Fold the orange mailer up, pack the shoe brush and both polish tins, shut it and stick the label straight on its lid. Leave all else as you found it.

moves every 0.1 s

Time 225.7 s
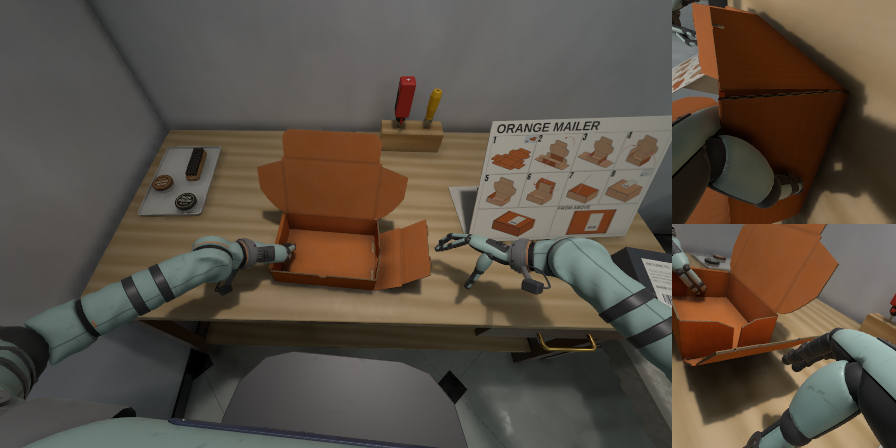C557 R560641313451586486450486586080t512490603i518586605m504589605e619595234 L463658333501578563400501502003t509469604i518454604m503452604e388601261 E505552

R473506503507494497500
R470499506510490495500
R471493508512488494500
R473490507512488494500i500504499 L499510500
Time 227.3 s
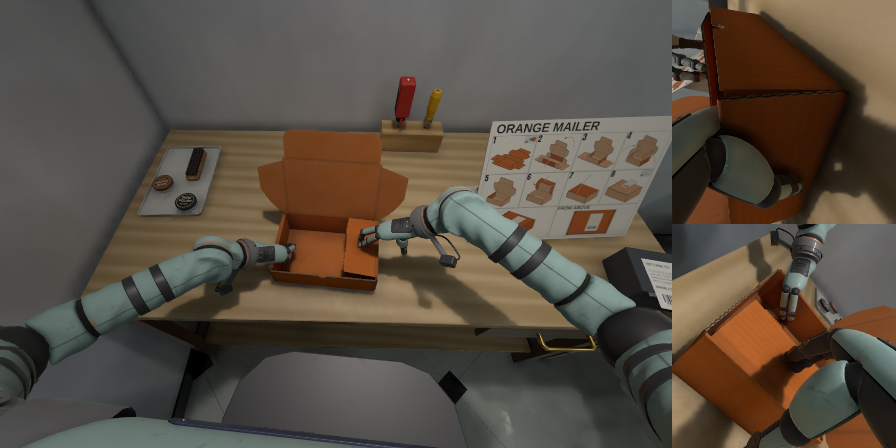C557 R524643326493599509401492515080t512490603i518590604m503588605e598601267 L464659333502578563400501502003t509469604i518454604m503452604e389601261 E505552

R494515503503495490500i499499501m500503500
R497507501
hold
hold
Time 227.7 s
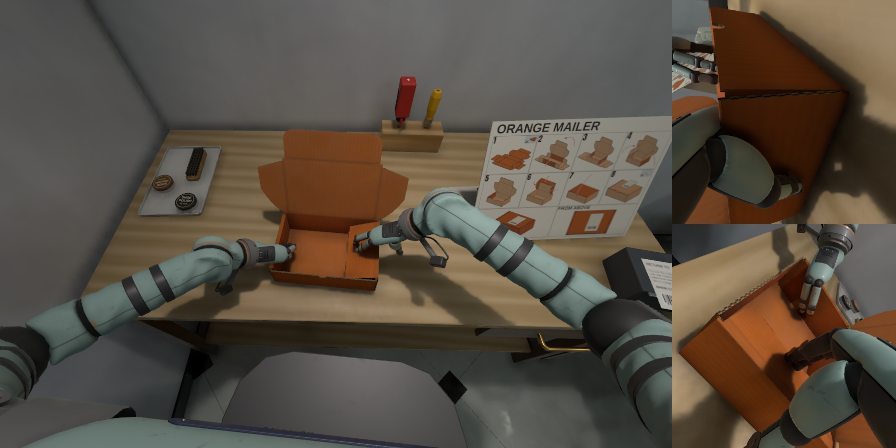C557 R523647326501599512401500510080t512490603i517589604m503591605e596601270 L464659333502578563400501502003t509469604i518454604m503452604e389601261 E505552

Rm500499500
Ri501500500
R500502501502500500500t500504501i500494501m500494500
R502506501505500500500i500494501m500494500
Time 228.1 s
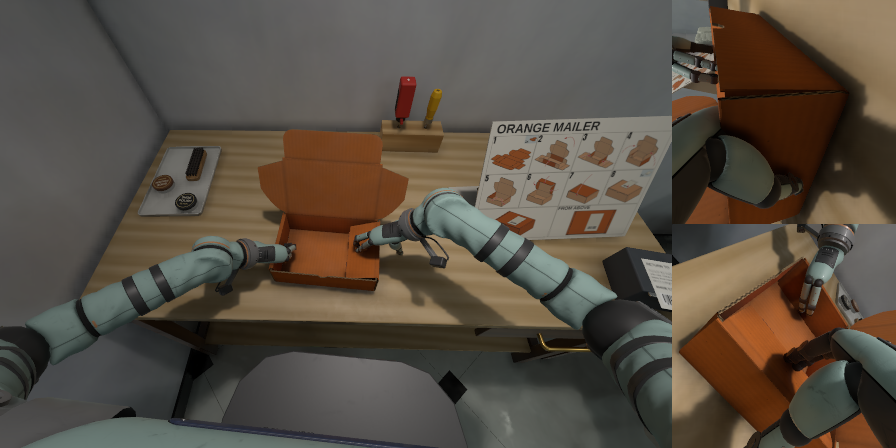C557 R523648326501599513401499510080t512491604i518587605m503589605e596601269 L464659333502578563400501502003t509469604i518454604m503452604e389601261 E505552

R503508501508500499500t500505501i500496500
R503509501508500499500t500506500m500495500
R502508501508501499500t500506500i500502499m500495500
R502507501509501499500m500495500
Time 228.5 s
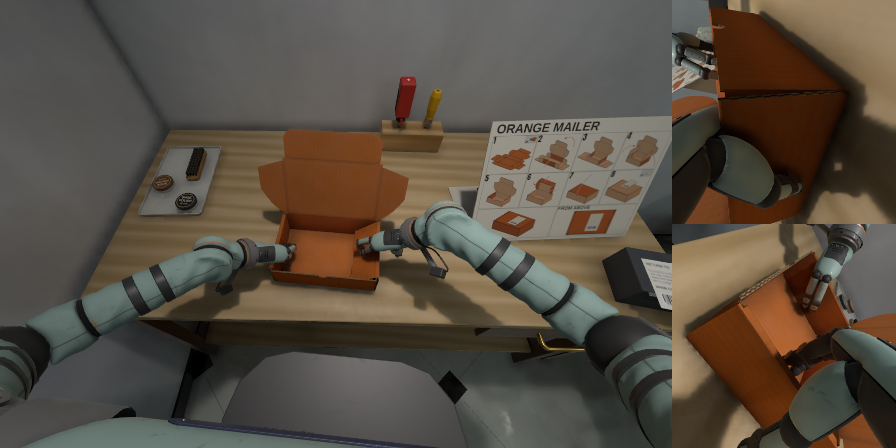C557 R524651327501597525401498510072t513498604i518584606m503582605e597604264 L464659333501578563400501502003t509469604i518454604m503452604e389602261 E505552

R501506501509500499500t500505500m500495500
R500505501508500499500t500505500m500501500
R500504501508501500500t500505500m500501500
R501504501509501499500t500505500
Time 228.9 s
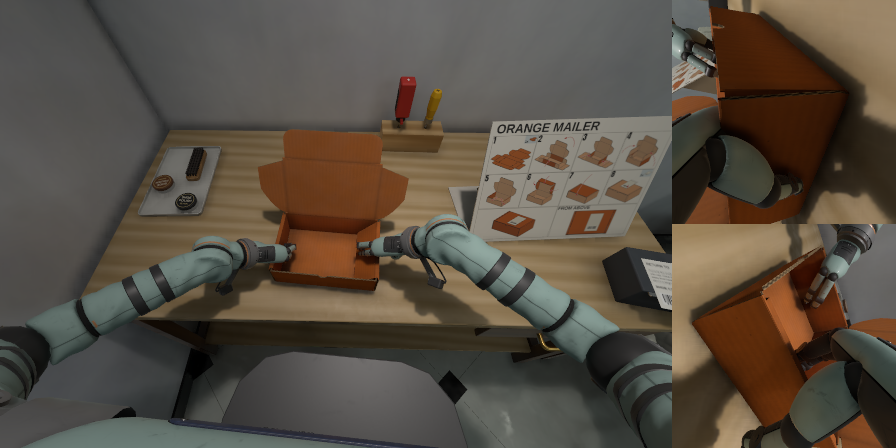C557 R524653327501593537401497510067t513504604i518585606m503582605e597607259 L464659333502578563400501502003t509469604i518454604m503452604e389601261 E505552

R500504501509500499500t500505500e497509486
R500503501508500499500t500505500
R500503501508501499500t500505500
R499503501507501499500t500504500
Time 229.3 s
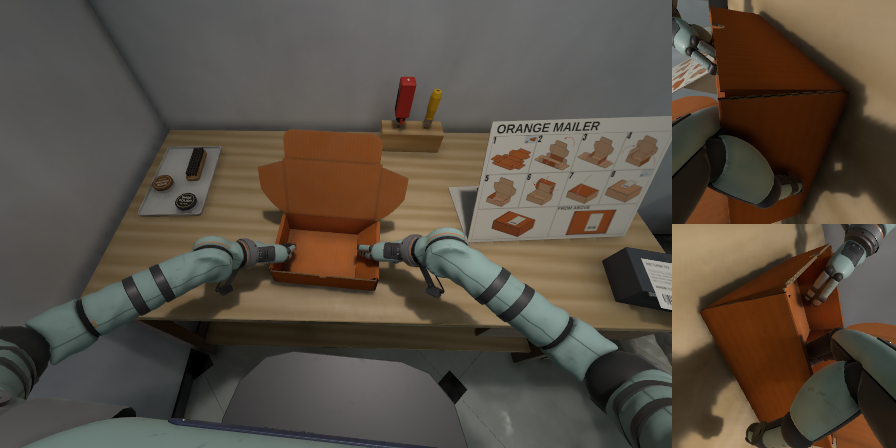C557 R524654327502587548401497510062t513509604i518586605m503582605e596610254 L464659333502578563400501502003t509469604i518454604m503452604e389601261 E505552

R498502501506500499500t500504500
R498501501507500499500t500504500
R498502501507501500500
R498502500506501500500
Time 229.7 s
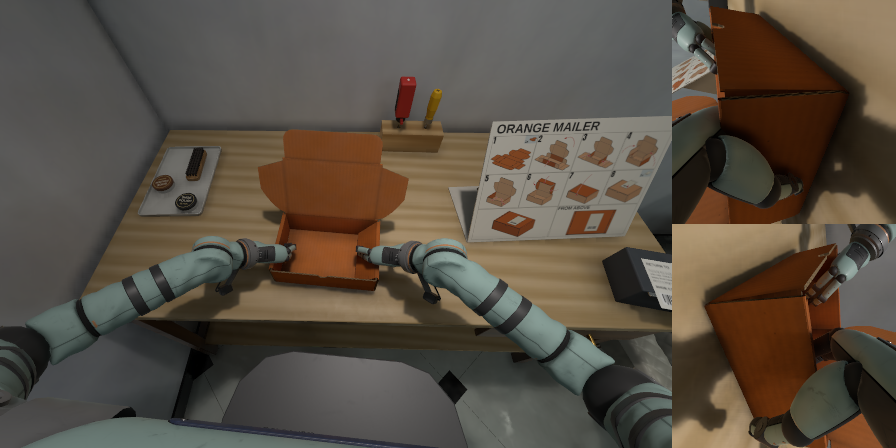C557 R524654328503582557401496511057t513514604i517585605m503582605e595613250 L464659333502578563400501502003t509469604i518454604m503452604e389601261 E505552

R498502501506500499500t500502500
R498502501506500499500t500502500
R498501501505500499500t500502500
R498501501t500502500
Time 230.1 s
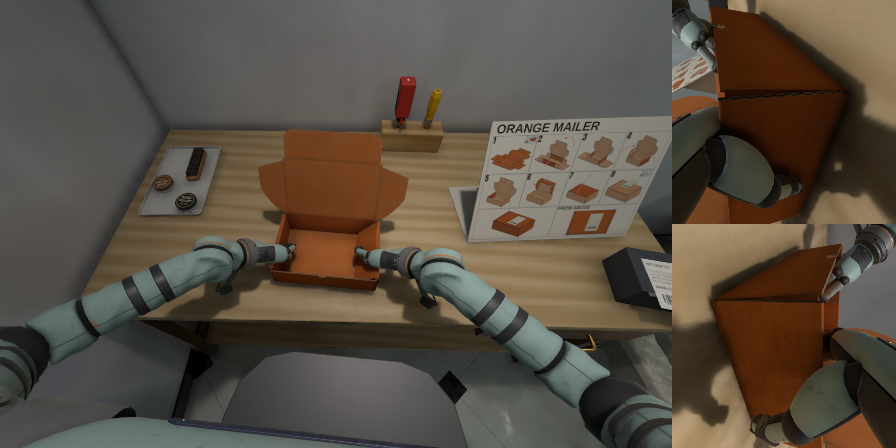C557 R523655328503577564401496510056t513515605i517585605m503582605e593615246 L464659333502578563400501502003t509469604i518454604m503452604e389601261 E505552

R498501501
R498500501t500502500
R498500501
Rt500502500
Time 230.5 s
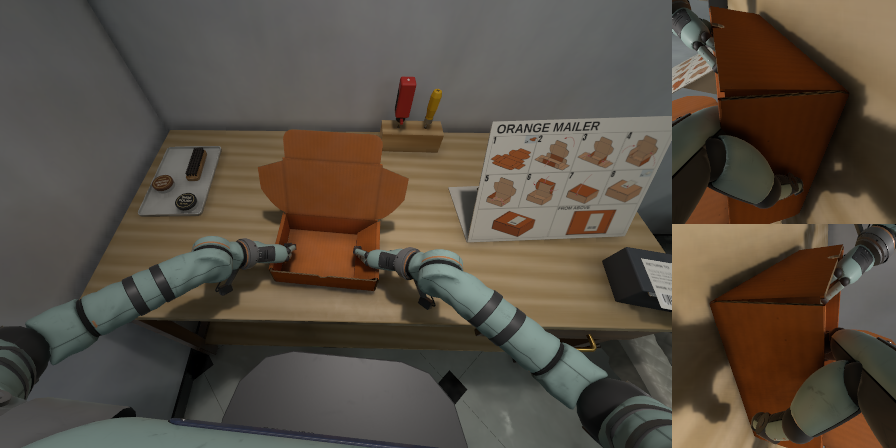C557 R522655328503577564401496510054t513517605i517585605m503582605e593615246 L464659333502578563400501502003t509469604i518454604m503452604e389601261 E505552

hold
hold
R499500501t500502500
hold
hold
Rt499502500
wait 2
Rt500502500
hold
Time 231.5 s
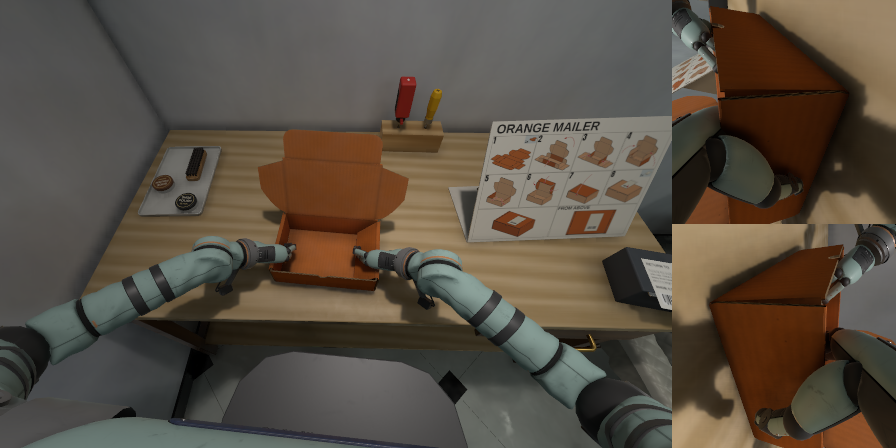C557 R522655328503577564401496510049t513522605i517585605m503582605e592615246 L464659333502578563400501502003t509469604i518454604m503452604e389601261 E505552

Rt500502500
Rt500502500
Rt500502500
Rt500502500
Rt500502500
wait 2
Rt500501500
hold
Rt500498500
Rt500502499i500497501m500497500
Rt500503498
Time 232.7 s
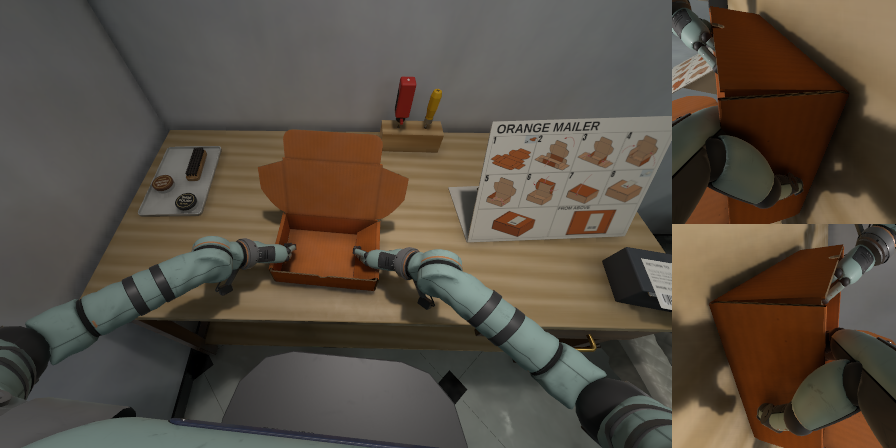C557 R522655328503577564401496510044t513526604i517585605m503580605e592615246 L464659333502578563400501502003t509469604i518454604m503452604e389601261 E505552

hold
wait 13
R501499501
R502499501
R503500501i500497501
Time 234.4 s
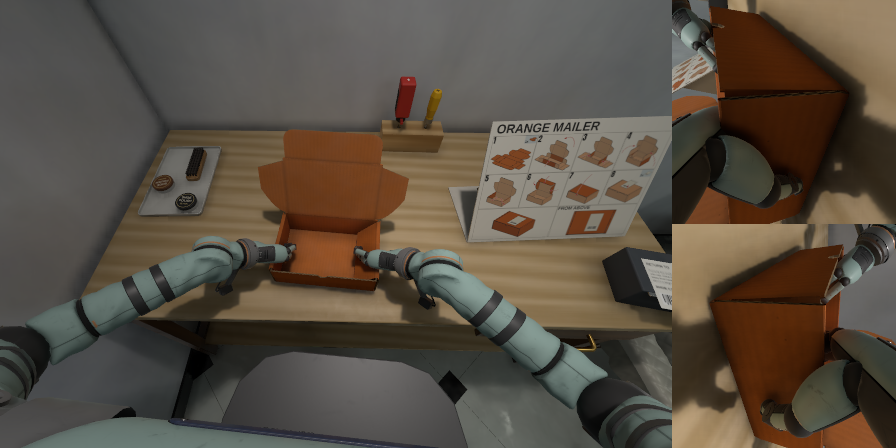C557 R522655328503577564401496510041t513529603i517585606m503580605e593615246 L464659333502578563400501502003t509469604i518454604m503452604e389601261 E505552

R503500501
hold
hold
hold
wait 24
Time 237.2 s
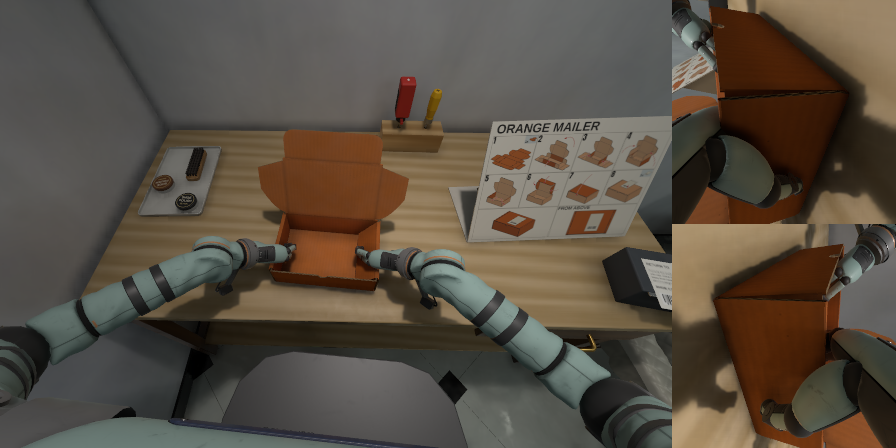C557 R523655328503577564401496510041t513529603i517585606m503580605e594614246 L464659333502578563400501502003t509469604i518454604m503452604e389601261 E505552

R501500501
R502500500
R503499500
R504499501
